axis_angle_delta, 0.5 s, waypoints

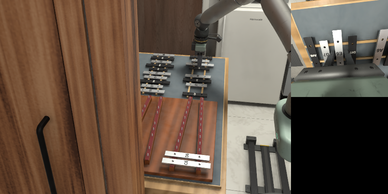R 487 -380 888, 0 0 -100, -3 100 0, 32. Base. Camera 359 1256 1714, 21 -82 -53, -97 -23 -3

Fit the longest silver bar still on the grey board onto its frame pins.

position: -0.1 0.0 0.0; gripper: 2.4
